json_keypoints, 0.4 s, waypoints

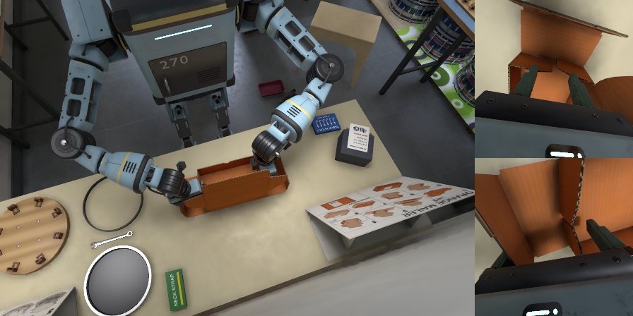R 466 -125 872, 4 21 -98, 2 98 21, 110. L 461 138 921, 1 0 -100, 100 -3 1, 55. Base. Camera 788 -57 1873, -39 12 -91, 31 95 -1
{"right": {"points": [462.1, -150.3, 988.9, 465.1, -188.5, 857.9, 467.6, -61.5, 885.4]}, "left": {"points": [460.0, 138.1, 1040.7, 498.6, 136.4, 921.1, 423.5, 138.8, 920.4]}, "base": [0.0, 0.0, 0.000]}

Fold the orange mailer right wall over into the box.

{"right": {"points": [442.9, -133.2, 1015.1, 464.1, -169.2, 885.2, 466.4, -42.8, 915.6]}, "left": {"points": [460.0, 138.9, 1031.2, 499.2, 137.2, 911.8, 424.7, 139.3, 910.6]}, "base": [0.0, 0.1, 0.000]}
